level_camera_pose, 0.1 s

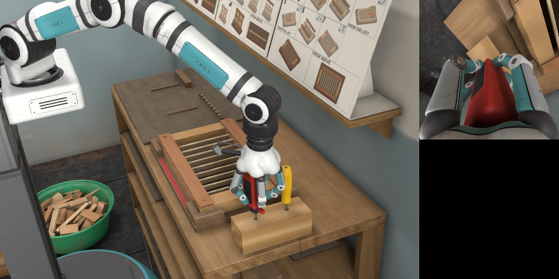R 56 742 989, -6 100 4, 94 5 34, 41, tips 0 -30 146, 28 -14 147, 24 18 145, -2 26 143, -22 0 143. Base. Camera 882, -4 50 86, 100 8 0
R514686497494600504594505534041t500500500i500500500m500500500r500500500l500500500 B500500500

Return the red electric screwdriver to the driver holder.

R514686497494600504594504534041i499500501m499501500r499499500l499500500
